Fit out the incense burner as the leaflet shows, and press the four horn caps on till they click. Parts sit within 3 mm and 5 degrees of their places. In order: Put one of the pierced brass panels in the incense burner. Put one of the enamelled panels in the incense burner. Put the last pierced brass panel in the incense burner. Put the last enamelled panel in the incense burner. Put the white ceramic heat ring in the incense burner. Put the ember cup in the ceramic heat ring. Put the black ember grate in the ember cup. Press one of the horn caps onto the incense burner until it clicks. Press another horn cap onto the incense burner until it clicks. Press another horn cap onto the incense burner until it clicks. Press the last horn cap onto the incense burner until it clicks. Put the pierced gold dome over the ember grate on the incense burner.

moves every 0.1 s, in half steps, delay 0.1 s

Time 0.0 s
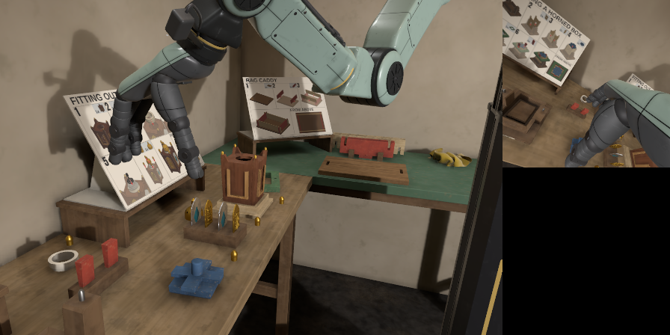C517 R467537373499600500411499545115t519487648i527625649m505626650r484626645e554508420

hold
Rm500498500
Ri497500500m500477498r500488501
Ri495500500m501448482r500451492
Ri493500499m502436455r502430465
Rm502454450r503441438
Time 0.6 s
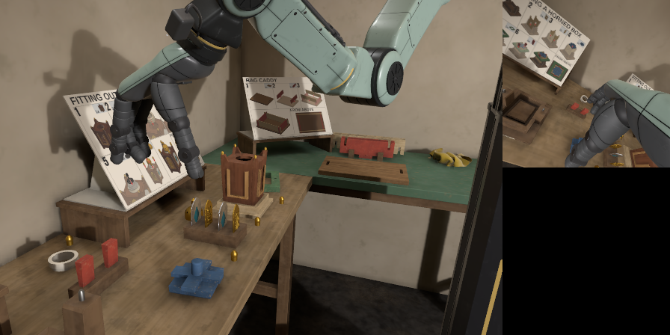C517 R467537373499600500411499545099t519487648i523624649m506585639r483591643e554508420

Rm502481465r504473445
hold
Rm500498492r500500491
Rm500499494
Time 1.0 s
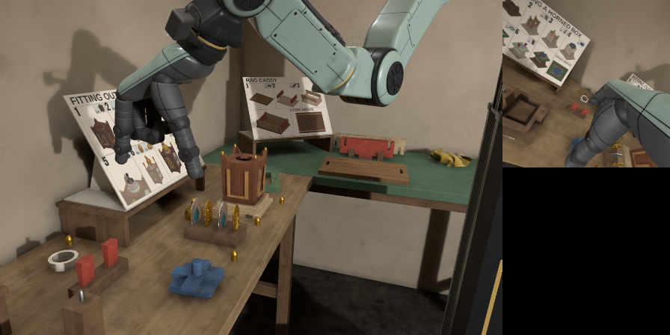C517 R467537373499600500411499545081t520487647i520621650m508553595r487548581e554508420

Rm500500496 B496500504
B485500516
B472499530
R511496493 B460498543
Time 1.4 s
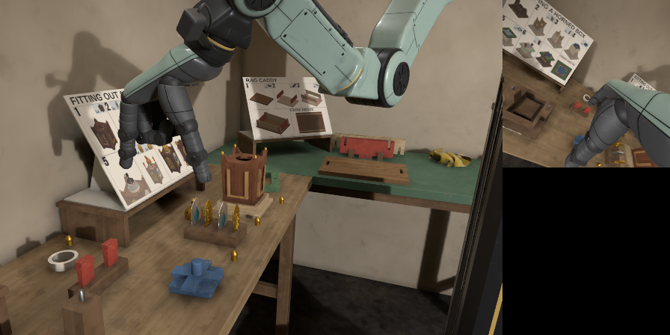C517 R473537368500600500409500542081t520487648i520621650m508552590r487548580e557508417

B453498550
R508496495 B451498551
B453498549
B460498542
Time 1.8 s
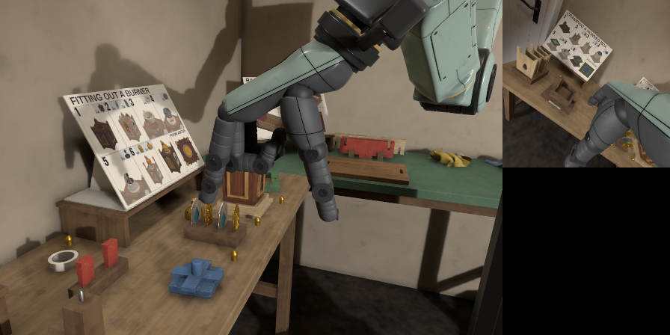C517 R510536336499600500404499528081t520487647i520621650m508553590r487548580e582508401

B471499530
R496502502 B485500515
R492502505
hold
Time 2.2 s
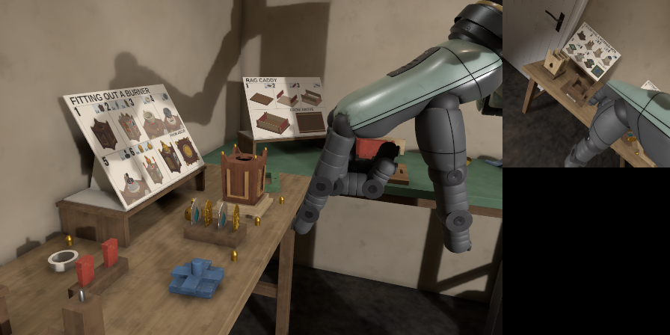C517 R530536324498600500402498520081t520487647i520621650m508553590r487548580e600508392

hold
hold
hold
hold
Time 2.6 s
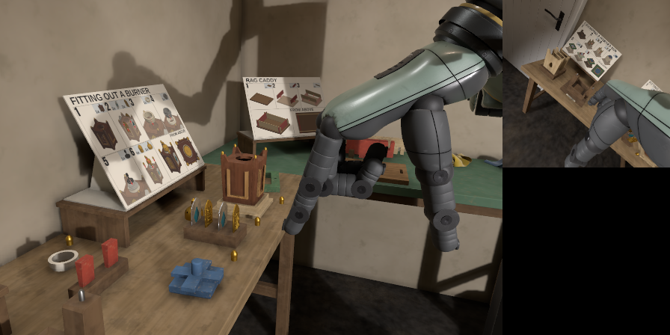C517 R528537325499600500402499520081t520487647i520621650m508553590r487548580e600508392

hold
hold
hold
R500500502i500501500
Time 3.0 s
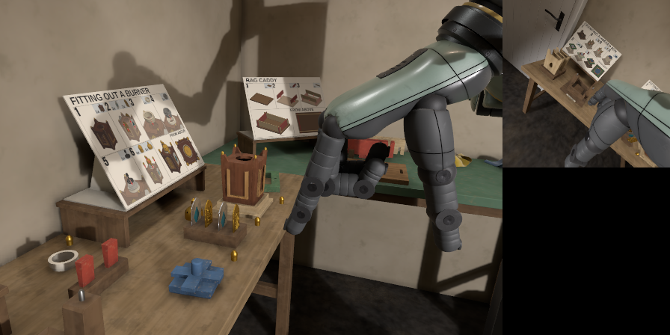C517 R528537325499600500402499520081t520487647i520621650m508553590r487548580e600508392

R498504518t500504501i500497500
R490508539t500507501i500494500
R477516567t500510501i500491500
R469520586t500510500i500490500
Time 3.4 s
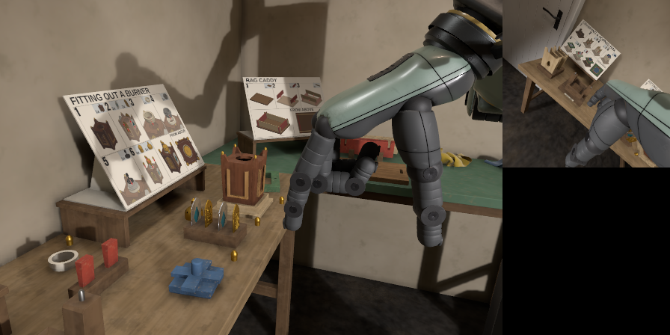C517 R527538330499600500402499520073t520493649i520615650m508553590r487548580e600511395

R468524594t500510500i500490500
R470526594t500510500i500490500
R472526596t500511500i500490500
R475526601500502502500t500511500i500489500
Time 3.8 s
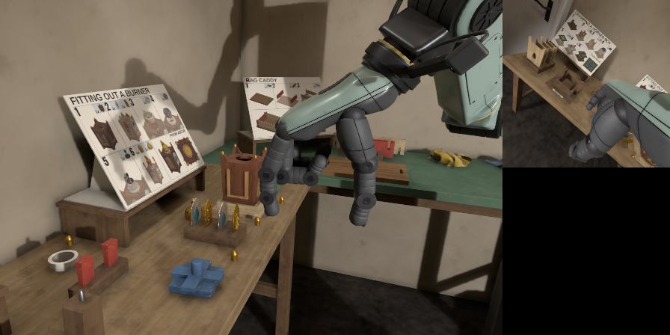C517 R519543351499600500402499520053t520505649i520602650m508553590r487548580e600519408

R477530603500506502500t500511500i500489500
R479532601502508502500t500510500i500489500
R478530595502508504500t500510500i500489500
R478530591502508504500t499510500i500489500
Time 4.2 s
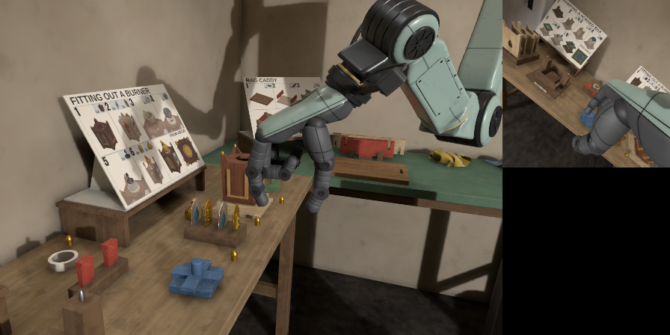C517 R514550374498600500403498524033t520519649i520589650m508553590r487548580e603526422

R478530593502510504500t500510500i501489500
R478528597500510504500t500510500
R479528601500508504500t500510500i500494500
R479528601502508504500t500507500i500498500
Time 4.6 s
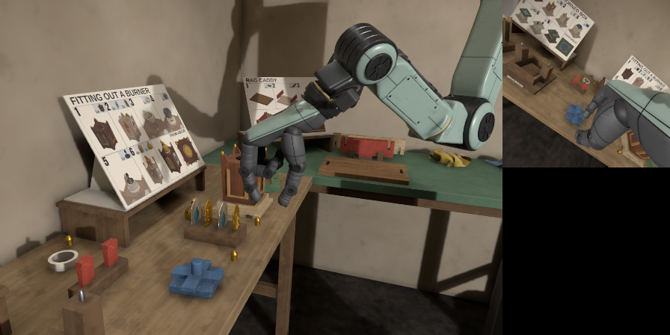C517 R509556395496600500405496531015t519531649i521577650m508552590r487548580e607530432

R479530601502508504500t500507498i501490498m500500499r500500499
R479532599502508504500t500500499i500498500m500500499r500500501
R480532597502510504500t500502500m500500501r500500501
R480530595502510504500t500504499i500497499m500499500r500501500
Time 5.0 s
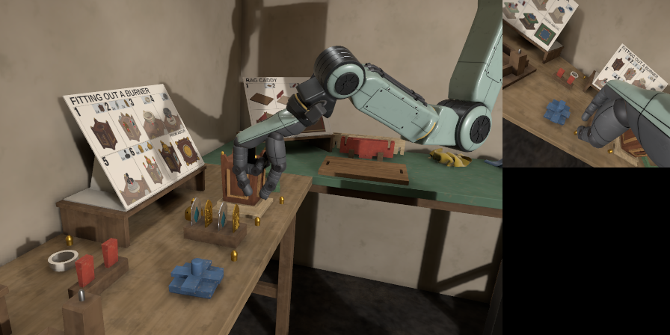C517 R503564420493600502407493537007t519537648i521572650m508553589r487548580e612533443

R480532595502508504500t502515496i503484495m500500497r500500497
R480536595502508504500t500499501i500502501m500501500r500500499
R480538597502506504500t500497501i500504501m500500501
R480538595502504504500t499494502i498510502m500500502r500500502
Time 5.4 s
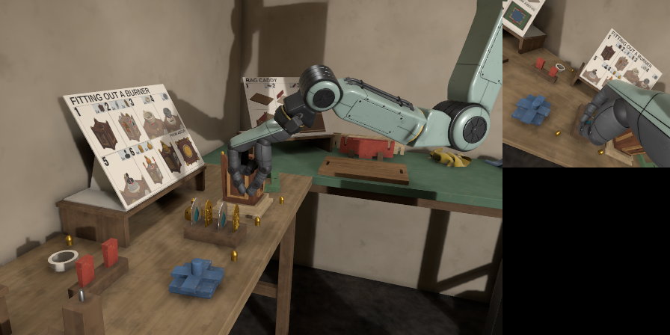C517 R499570438492600503410491542000t520543647i522567649m508553588r487548578e613534447

R483538584
R487536568500502502500
R491526547
R495516529
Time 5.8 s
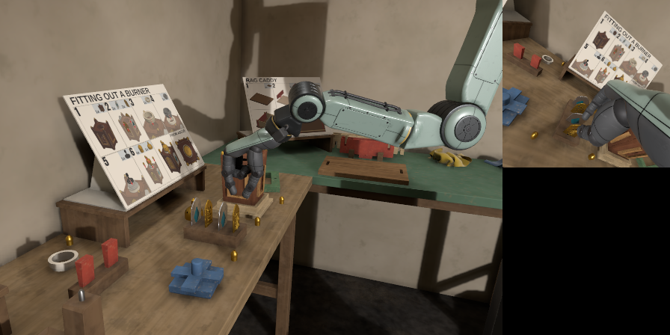C517 R495579455491600503410491543005t520539648i521573650m508553590r487548580e614534451

R498508514
R499504506
hold
hold
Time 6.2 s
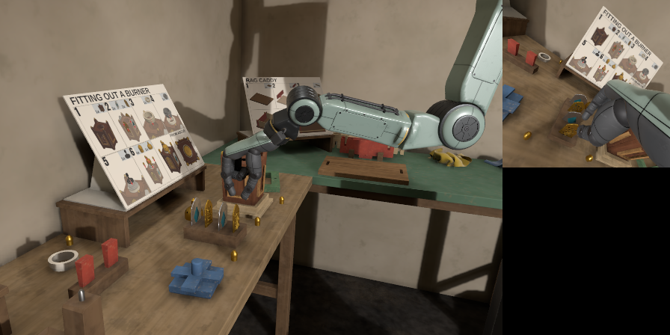C517 R495580458490599503410490543005t519539648i521573650m508553590r487548580e614534452

hold
R496510500500502500500
R490520501
R492524501500502500500
R496524500
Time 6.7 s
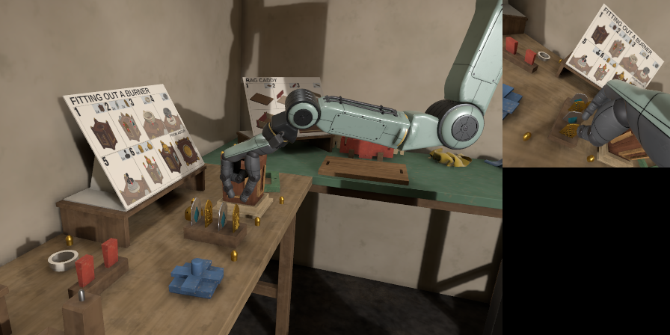C517 R494582458491599503411490544005t519539648i521573650m508553590r487548580e613534452

R500522500
R504520500
R502512500
R500506500
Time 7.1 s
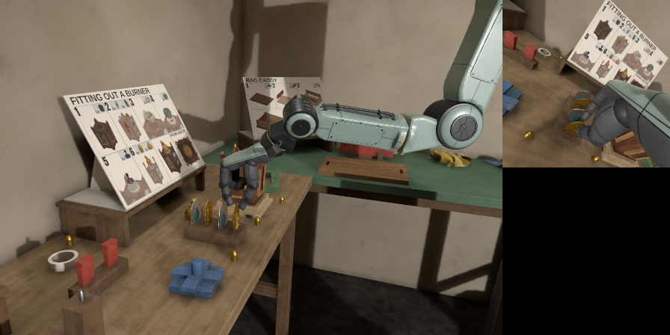C517 R493588459491599503411490545005t519539648i521573650m508553590r487548580e613534452

hold
R500502502
hold
hold
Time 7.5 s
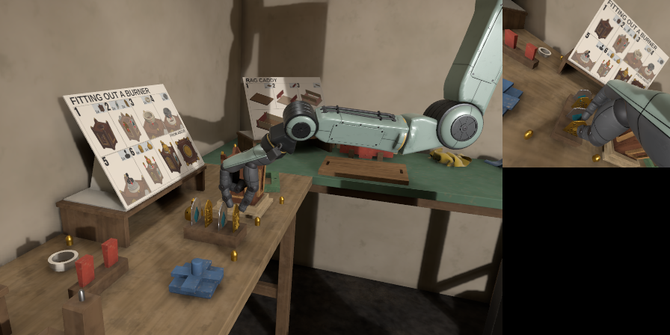C517 R493588459491599504411490545005t519539648i521573650m508553590r487548580e613534452

hold
Rt500503500i500498500
Rt500504500i500496500
Rt500504500
Rt500504500i501496500
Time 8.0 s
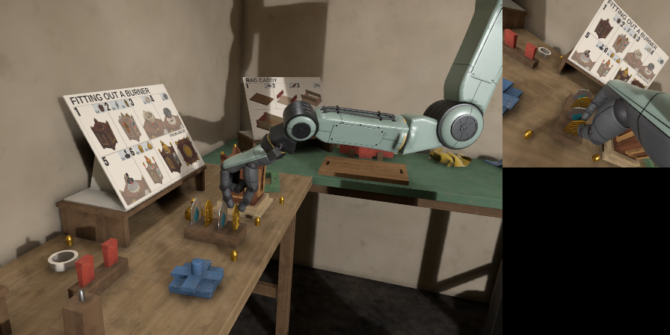C517 R493589459491599504411490545000t520542648i521570650m508553590r487548580e613534452

Ri501496500
Rt500503500
Rt500503500i500496500
Rt500503500i500496500
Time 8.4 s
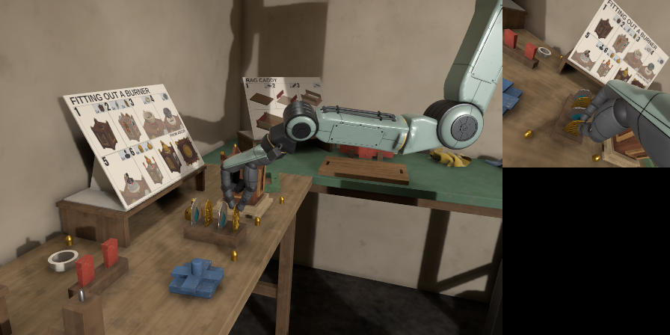C517 R493589459491599504411490545000t520545648i522566650m508553590r487548580e613534452

R500490500t499500500i500498500
R500474500t501505498i501495498m500500498r500500498
R502462502t501512496i502490496m500499496r500500496
R507456505t502515494i502487494
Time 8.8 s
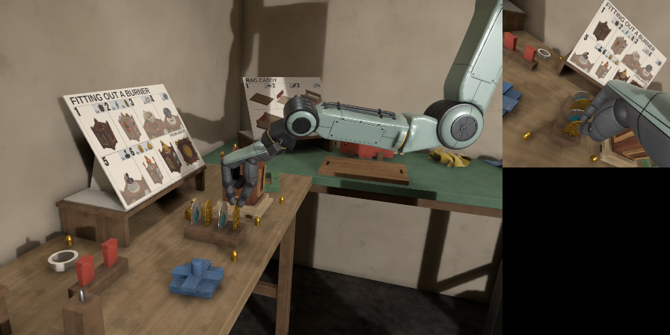C517 R493585459490599504411490545000t520546648i522564650m508553589r487548579e613534452

R516452516t501514495m500500496r500500496
R526448533500500500500i502487495m500500496r500500497
R536444550500500502500t502513496m500500496r500500497
R541440562m500500496r500500497
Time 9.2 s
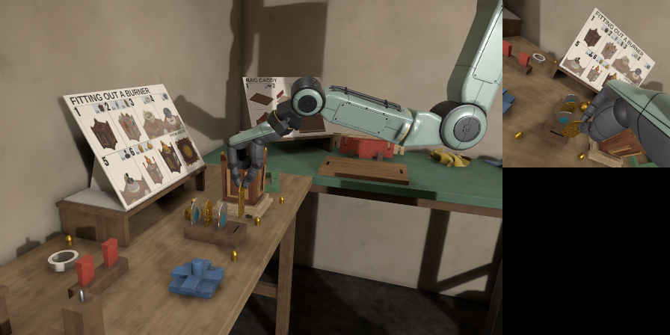C517 R498574464490599504411489545000t519548648i522564650m508552583r487549574e616535453

R544440568502498502500m500500496r500501497
R544442570502498502500
R542446572502500502500m500500497r500501497
R540448576
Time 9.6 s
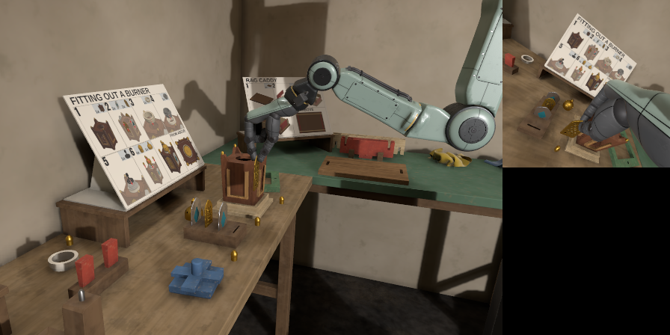C517 R507561479487599504411487544000t519548648i522564650m508552579r487549571e622536455

R537452578500500502500m500501498r500501498
R531456581
R519464580502500502500m500502498r499502499
R502476574
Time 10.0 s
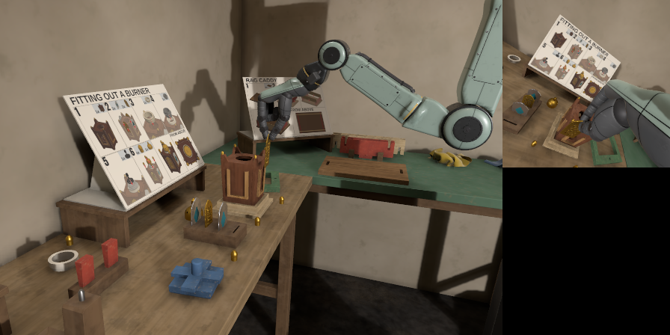C517 R514550497485599504411485543000t519548648i522564650m508553577r487551568e623536458

R490492557
R484506534502500500500
R486510516
R494506505
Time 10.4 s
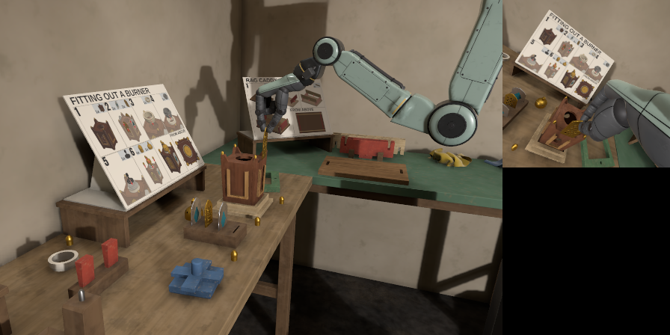C517 R512550508485599505411484543000t519548648i522564650m508555575r486552568e619535462

hold
R502500500
R500502502
hold
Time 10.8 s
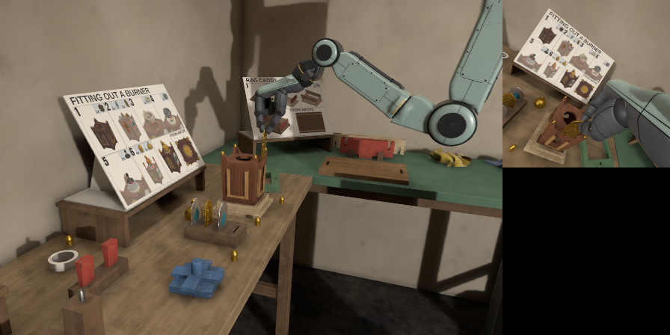C517 R512550508485599506411484543000t519548648i522564650m508555575r486552568e618535462

hold
hold
R504510500496502502500
R506522499492504505500
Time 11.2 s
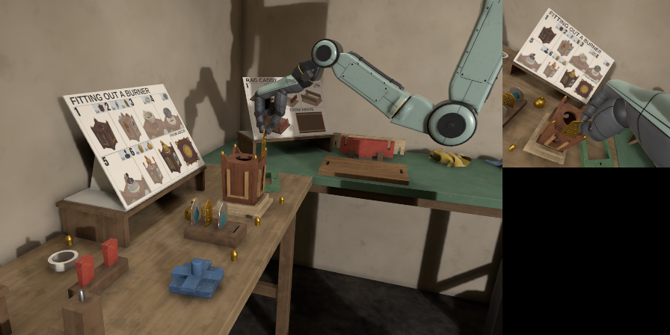C517 R512550508484599505411484543000t519548648i522564650m508555575r486552568e618535462

R502530502
R496528502
R494516503
R496506500500500500500
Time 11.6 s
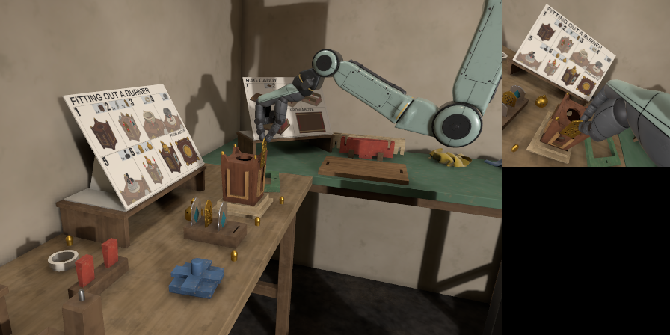C517 R512557508483599502412484545000t519548648i522564650m508555575r486552568e621535461

R500502500
R502502500
R502506500
R500514500
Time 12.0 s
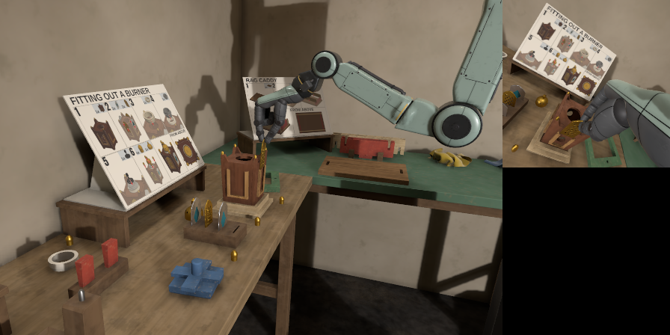C517 R512557508483599502412484545000t519548648i522564650m508555575r486552568e621535461

R498522500
R498528498
R498536498500500498500
R498542498
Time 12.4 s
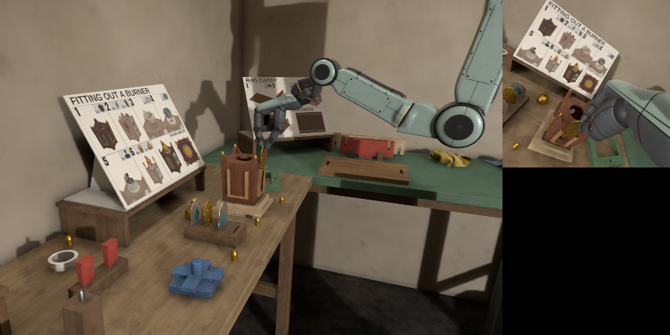C517 R511563508483599502412484545000t519548648i522564650m508555575r486552568e622536460

R498536500
R498528500
R500514500
hold
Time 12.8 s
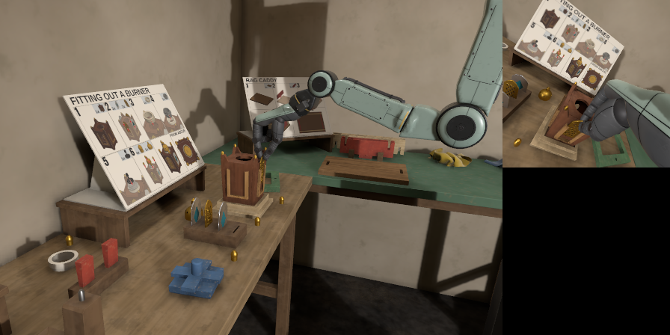C517 R511570508484599502412485545000t519548648i522564650m508555575r486552568e623536460

hold
R500498500t501507498i501493498
R500496500t499500500i500499500
Rt500499500i500501500
R500498502
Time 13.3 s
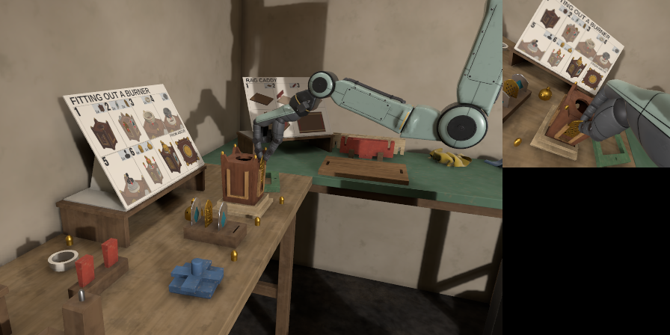C517 R511570508484599502412485545000t519547648i522565650m508555575r486552568e623536460

Rt501500499i500501499
R500498500t501499500
R500486500t500495500i499505500m500500501r500500501
R500474500t500492501i499508501m500500502r500498505
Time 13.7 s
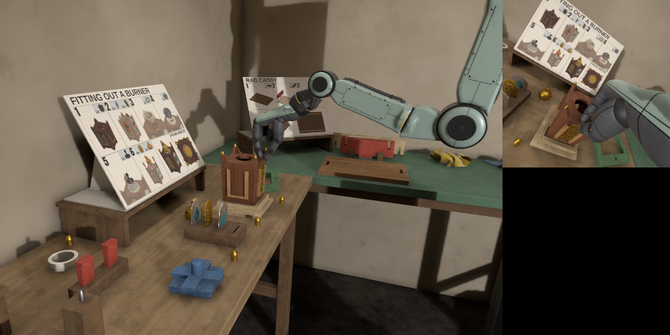C517 R511570508484599502412485545000t519546648i522566649m508555575r486552568e623536460

R500466500i499508501m500499505r500499506
R497464494m500499507r500499506
R492468481m500496508r501499506
R486476465500500498500t500499500m500499507r501498505
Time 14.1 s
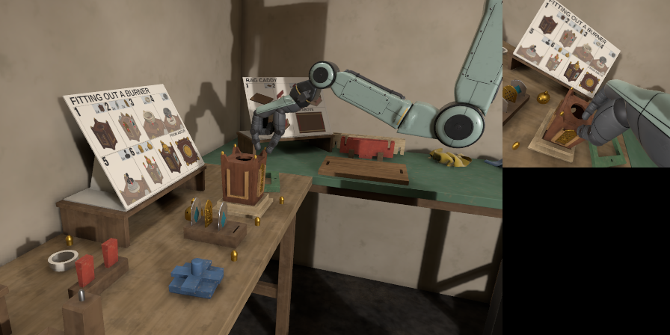C517 R511563508484599502412484545007t519538649i521574650m508553580r486551574e622536460

R476482446500500496500m500500506r500498504
R468488427r500499502
R456500414502500498500
R450512409502500496500m500500501
